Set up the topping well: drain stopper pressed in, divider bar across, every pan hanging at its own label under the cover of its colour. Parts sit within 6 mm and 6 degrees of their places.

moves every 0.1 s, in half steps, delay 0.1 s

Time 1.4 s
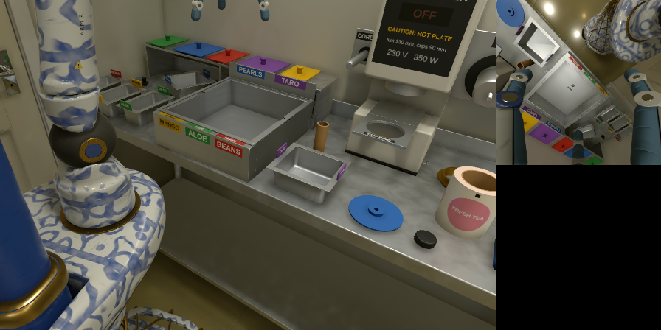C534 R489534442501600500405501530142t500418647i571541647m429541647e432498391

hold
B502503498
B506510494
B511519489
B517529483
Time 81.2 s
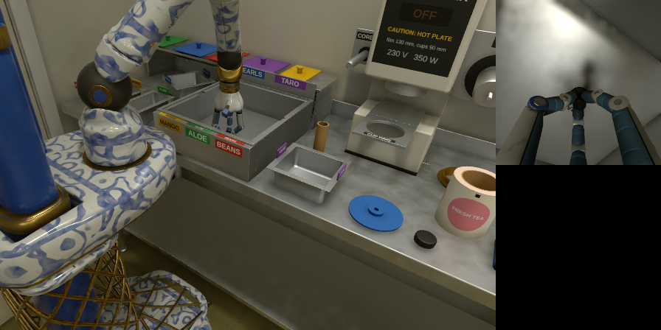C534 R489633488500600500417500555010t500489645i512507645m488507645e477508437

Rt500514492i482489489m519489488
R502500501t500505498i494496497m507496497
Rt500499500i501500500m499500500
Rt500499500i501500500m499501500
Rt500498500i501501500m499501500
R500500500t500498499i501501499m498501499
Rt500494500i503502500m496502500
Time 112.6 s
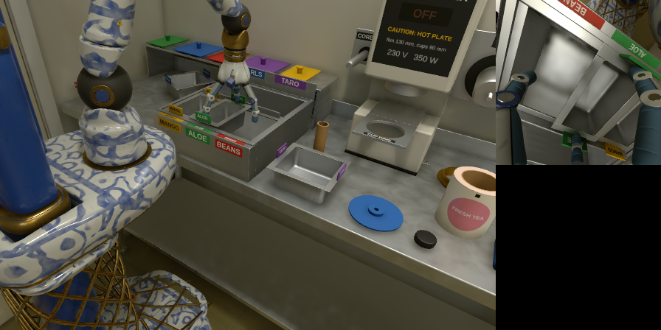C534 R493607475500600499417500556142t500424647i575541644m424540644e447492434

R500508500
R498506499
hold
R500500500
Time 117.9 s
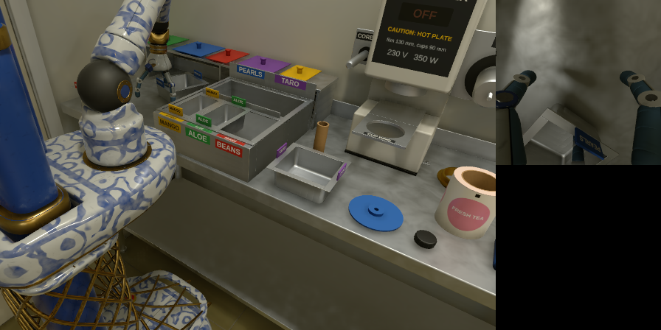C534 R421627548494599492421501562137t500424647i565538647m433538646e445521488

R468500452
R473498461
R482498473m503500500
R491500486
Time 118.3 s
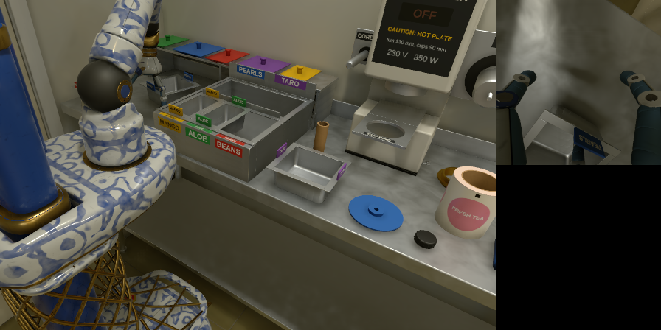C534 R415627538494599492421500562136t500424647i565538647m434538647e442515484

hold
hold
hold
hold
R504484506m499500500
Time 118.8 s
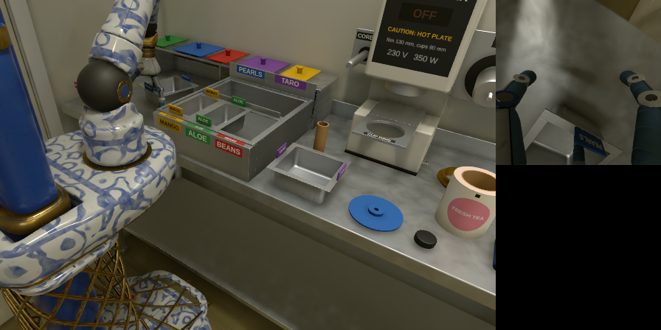C534 R414627537494599491421501562135t500424647i565538647m436538647e442514483

R506466510498502499500
R511448514
R512440520
R519438528501502498500
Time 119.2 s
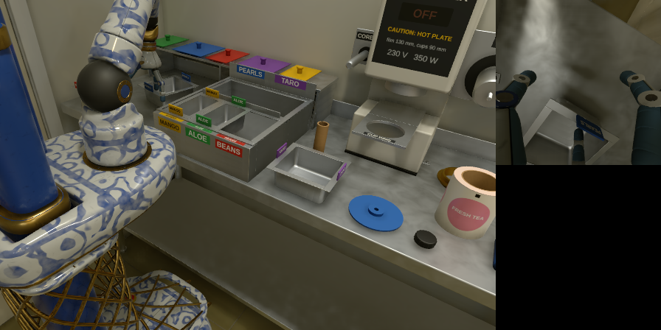C534 R415620539494599491422501562135t500424647i565538647m435538646e442513482

R527442534503504499500
R543464543505506496500
R557490552507508495500
R560506554508512493500
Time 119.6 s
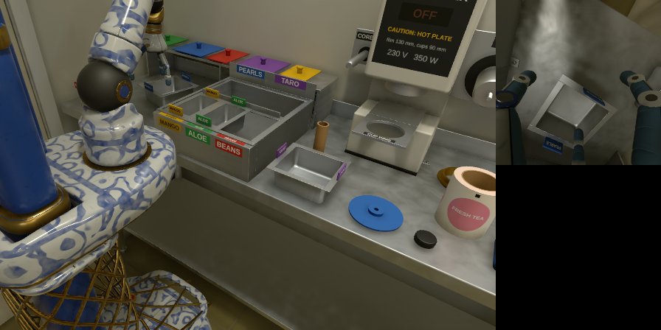C534 R422609547496600493424501564135t500424647i565538647m435538646e443512480

R558510550508512493500
R543508538507508495500
R530506525506506496500
R514502512
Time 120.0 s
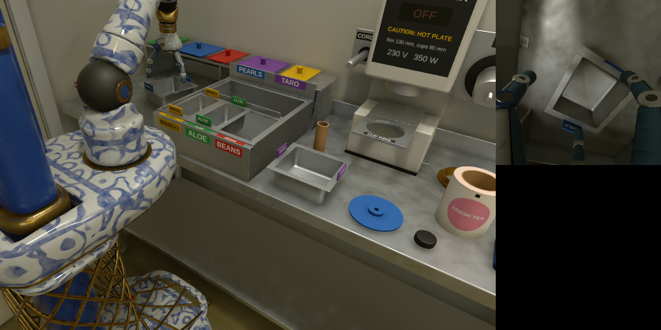C534 R433611557499600498429501570135t500424647i565538647m435538646e445516484

hold
R500500500
hold
R500502500
R500512500
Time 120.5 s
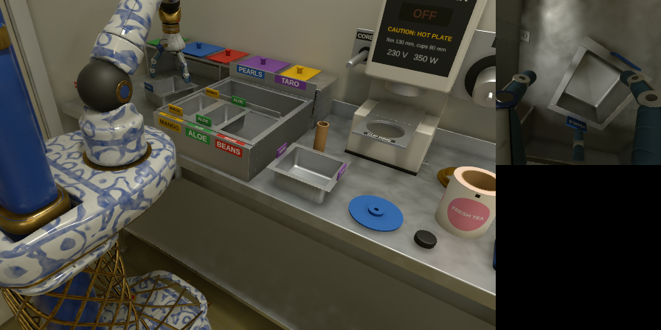C534 R435611559500600500430500571135t500424647i565538647m435538646e445517485

R500524500501500498500
R500536500
R500542500502500501500
R500536500
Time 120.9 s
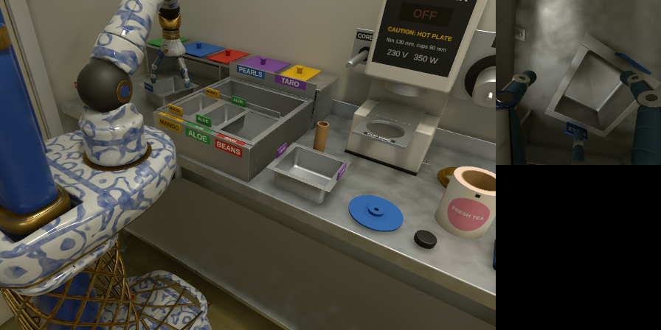C534 R435617559501600500430501571135t500424647i565538647m435538646e445518486

R500526500
R498514499
R500504500
hold
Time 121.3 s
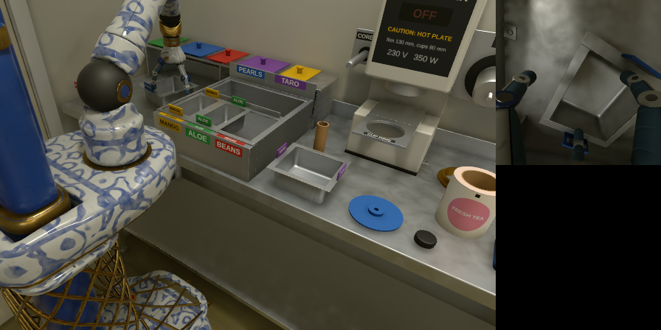C534 R435622559500600500430500571135t500424647i565538647m435538646e446521488

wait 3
Ri511506497m489506497
Ri518510492m483510492
Ri517510492m483509492
Ri515509491m485508491
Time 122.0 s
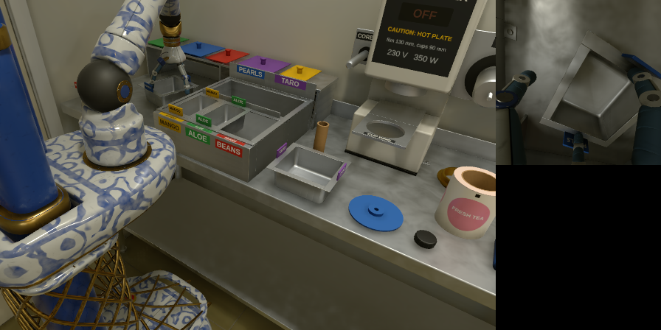C534 R435622559500600500430500571142t500424647i576544643m425544643e446521488

Ri518509487m482508488
Ri522508485m479507486
Ri524504484m477504486
Ri526500484m475500485
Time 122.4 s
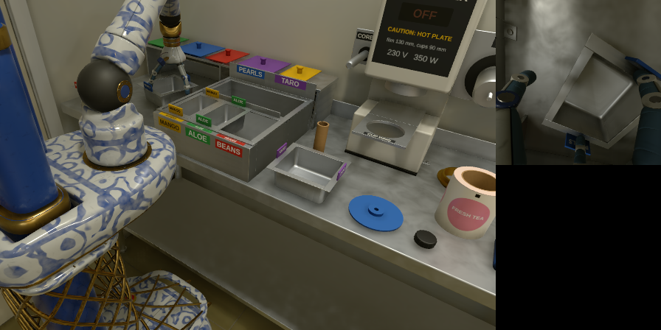C534 R435622559500600500430500571142t500424647i576550642m425549642e446521488

Ri528497483m473497485
Ri528498483m472498483
hold
hold
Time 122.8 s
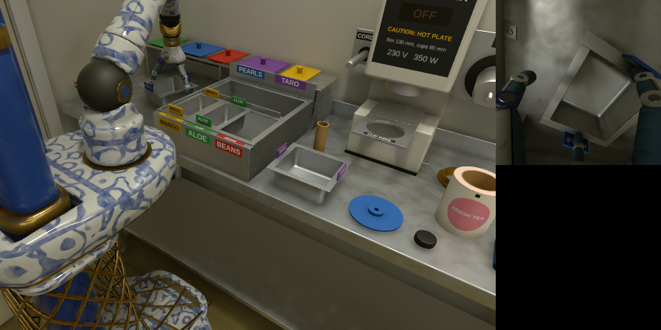C534 R435622559500600501430500571142t500424647i576543644m425543644e446521488

R503480499
R506460496500498500500
R522440491500492500500
R540426484497486501500
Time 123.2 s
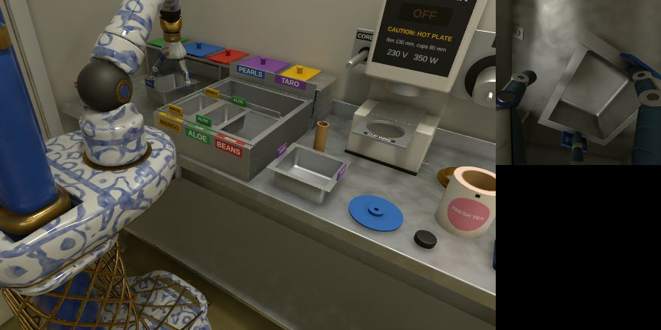C534 R436616558500600501429500570142t500424647i576541644m425541644e446519486

R557422480496482503500
R569426475498480504500
R573428472499480502500
R574430470497482501500
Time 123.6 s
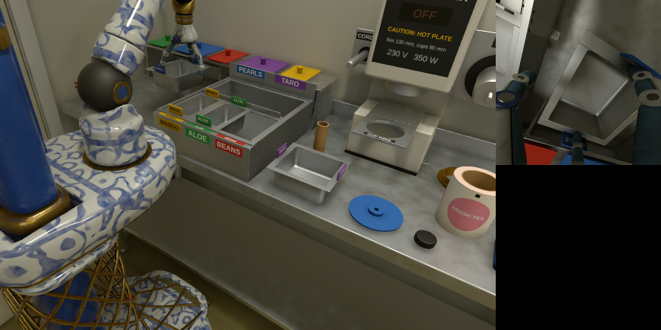C534 R449600554499600499420500560142t500424647i576541644m425541644e450513478

R578436466497484501500e533486463
R583444462499486502500e532486460
R586454456499492502500
R585464454500496500500
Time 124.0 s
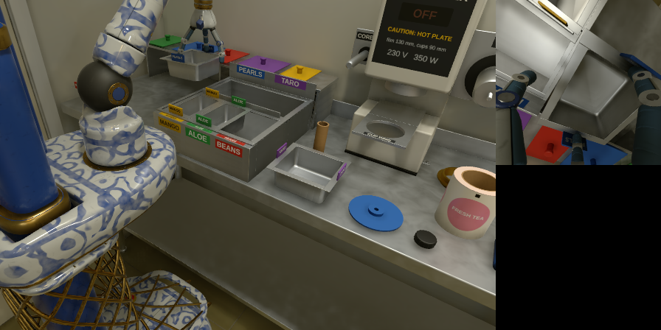C534 R467587546498600498413500550142t500424647i576541644m425541644e457509470

R588474451501500498500
R589484445501504498500
R588490442501508498500
R586496443501508498500
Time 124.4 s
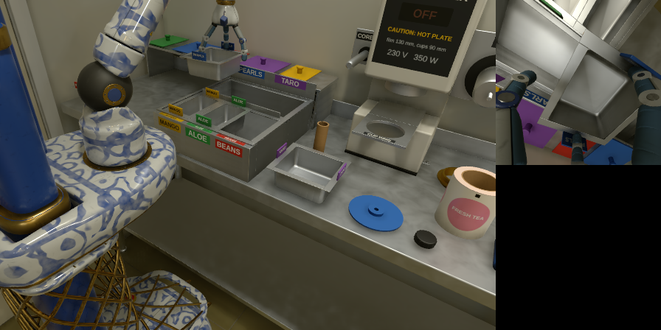C534 R486583535499600498414500551142t500424647i576541644m425541644e461506461

R578504450503508499500
R564514459503508499500
R538524475
R516528490
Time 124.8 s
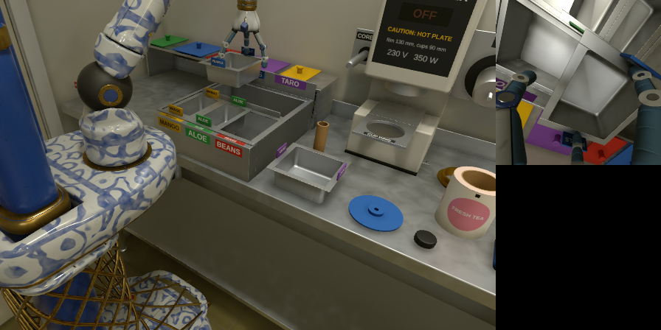C534 R501585525500600500417500555142t500424647i576541644m425541644e465505454

R504518497
hold
hold
hold
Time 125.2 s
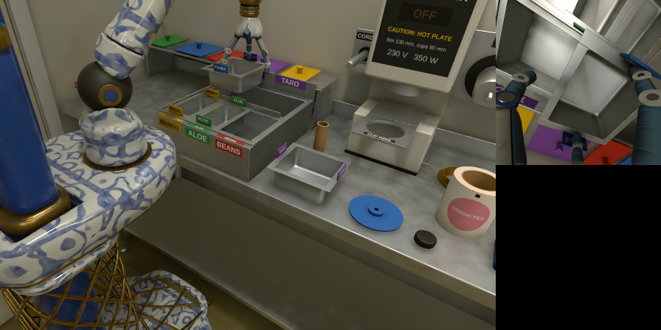C534 R502588524500600500417500555142t500424647i576541644m425541644e466506454

R499518502
R499540502497502501500
R501554503
R502558505
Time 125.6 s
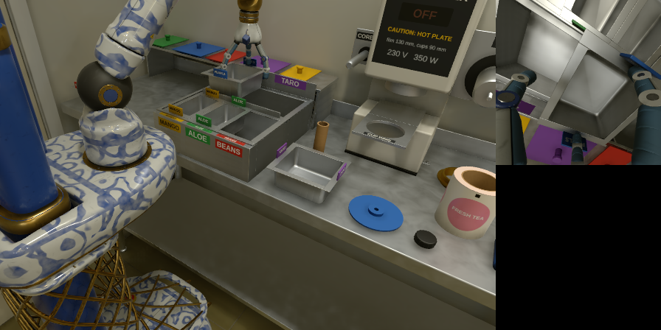C534 R502594524500600498417501556142t500424647i576541644m425541644e467507455

R501556503
R501548503
R500530500
R497514496
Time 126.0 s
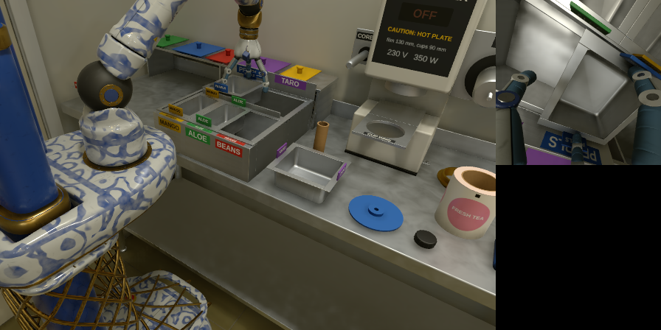C534 R502606525500600498417501556142t500424647i576541644m425541644e470511459

R496506494
R498504495
R499506497
R498506499
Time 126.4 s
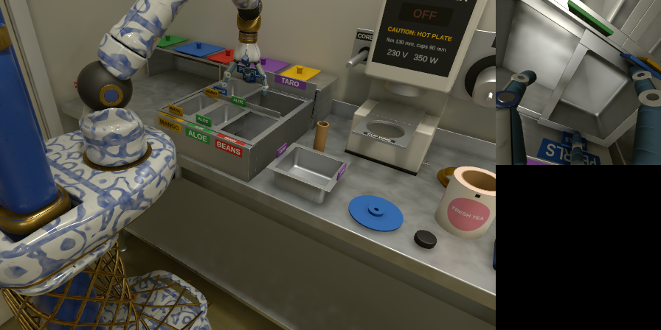C534 R502608524500600498417501556142t500424647i576541644m425541644e471511458

R499504502
R501504503
hold
hold
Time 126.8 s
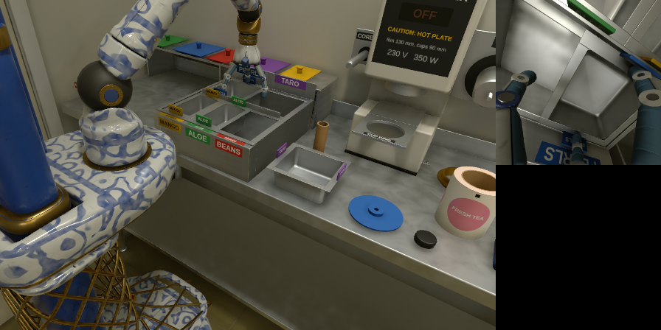C534 R502609525500600498417501556142t500424647i576541644m425541644e471512459

hold
R501500498i492498502m508498502
R501502498t500502501i489496504m511496504
Rt500517504i470485508m530486508
R498496499t500535503i451473504m550474504
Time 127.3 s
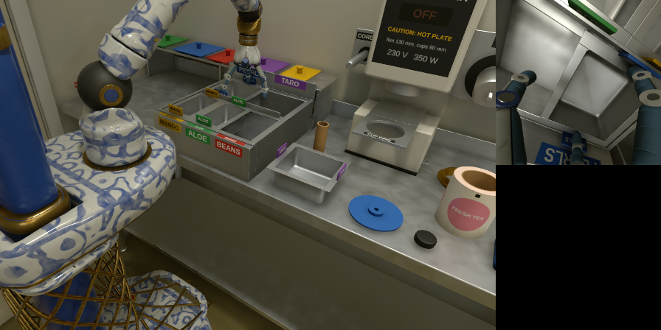C534 R502609525500600498417501556142t500424647i572540645m428539645e471512459

R497478501t500542499i445469495m556469495
R492462503t500527497i462479493m538478493
R472458506t500470496i534520496m466520496
R448466514500498500500
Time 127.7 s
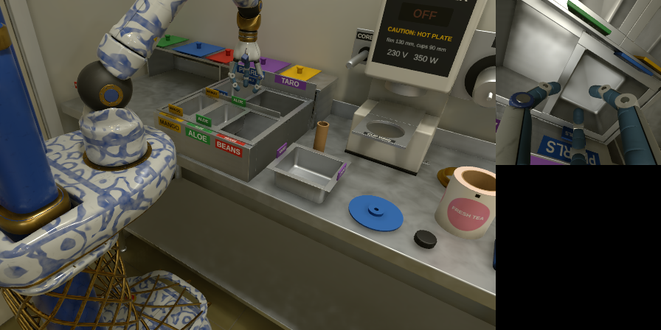C534 R501605525499600499417500556036t500465648i518510647m482510647e470510458

R422482521m455526499
R404496525500498500500
R396502527500498500500
R394504526500496500500t500498500e470490514
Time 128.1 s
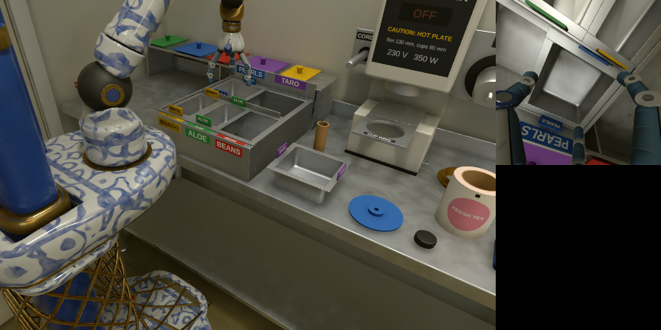C534 R486601529500600499417501555132t500425647i564537648m437537647e463506459

R394504526t500499500
R394504526
R394502526501498503500
R394502526501496503500
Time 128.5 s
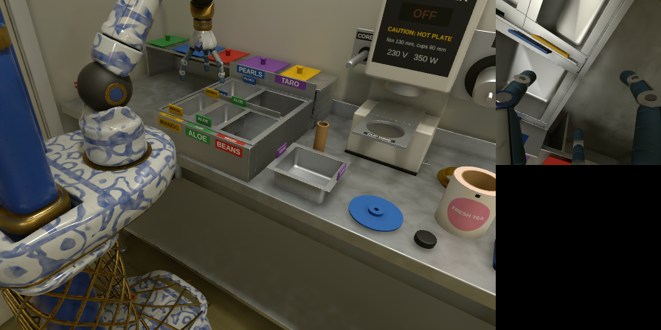C534 R463602535500600499416501554136t500424646i566538647m435538647e455504463

R396502527
R396504527500498500500
R396504527500498500500
R397504526500496500500
